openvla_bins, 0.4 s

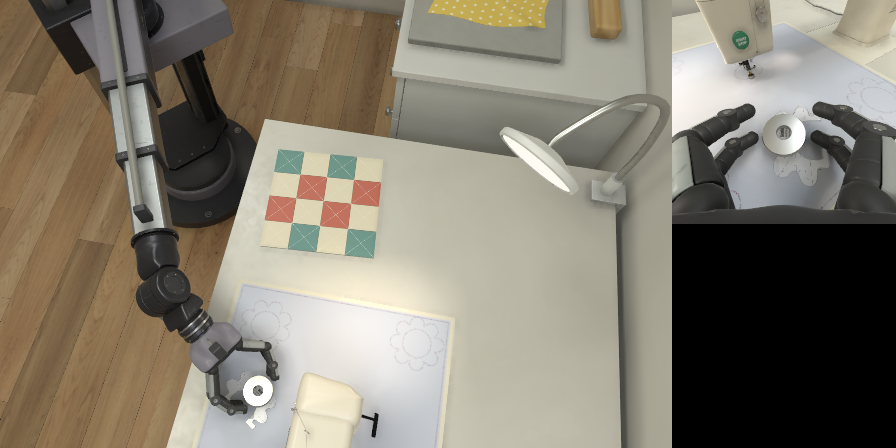R -143 302 993, 63 75 20, -69 66 -30, 60, tips 18 -38 140, 18 39 140, -18 39 140, -18 -39 140. Camera 1060, -1 -42 -91

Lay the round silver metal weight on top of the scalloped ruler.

127 123 121 122 135 125 125 128 127 128 128 128 128 128 128 128 128 128 128
